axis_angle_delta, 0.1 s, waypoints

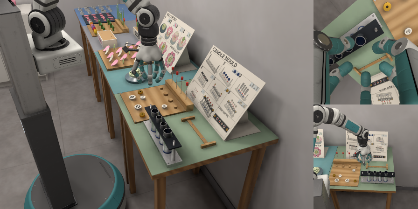R 334 -374 256, -1 -3 -100, 98 -20 -1, 53, tips 0 -41 146, 29 -10 147, 19 25 147, -18 25 147, -29 -10 147. Camera -177 -1219 799, 45 69 -56, 84 -54 0

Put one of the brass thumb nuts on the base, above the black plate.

position: 0.3 3.2 -1.9; rotation: -0.57 0.46 0.68 1.5; gripper: 3.9; thumb: 0.0 0.9 0.1; index: -0.4 0.1 0.0; middle: -0.3 -0.4 0.0; ring: 0.2 -0.4 0.0; little: 0.4 0.1 0.0
